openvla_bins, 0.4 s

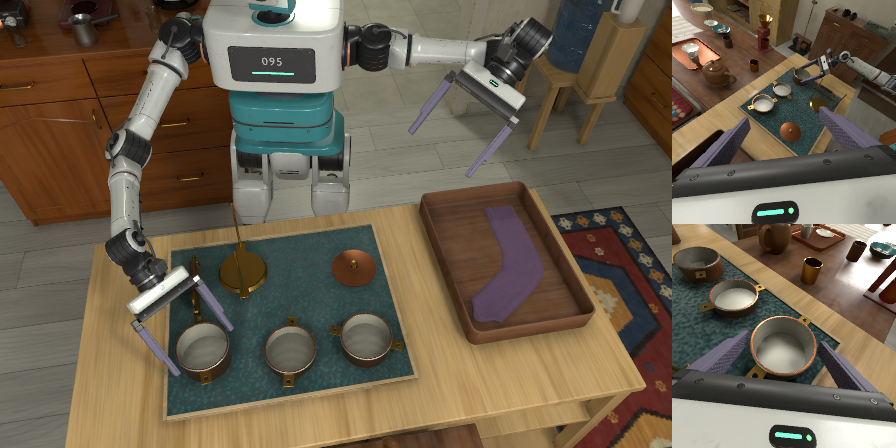R -282 258 1120, 55 82 17, -68 56 -47, 128. L 207 -145 1043, -60 78 18, -77 -63 14, 128. Base. Camera 1086, 0 -64 -77

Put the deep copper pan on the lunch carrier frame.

130 131 130 128 128 128 200 128 128 128 128 128 128 255 128 128 128
